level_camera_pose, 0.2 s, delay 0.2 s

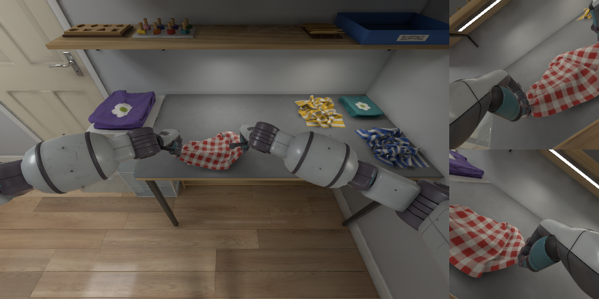R 91 601 539, -1 99 13, -7 -13 99, 0, tips 22 49 154, 30 60 154, 11 62 155. L -213 599 508, 1 99 12, -8 12 -99, 0, tips 25 -57 152, 30 -75 153, 6 -65 155. Base. Head 0 49. Camera 1494, 0 75 66, 100 0 0
R523650385499599513493487599000t500500500i500500500m500500500 L447650377501599512492512401000t500500500i500500500m500500500 B500500500 E500500

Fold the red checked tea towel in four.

R524648384498599515492485599000t505540480i498477488m496486492 L446648377501599514492514401000t502469483i499518493m501512493 E499500
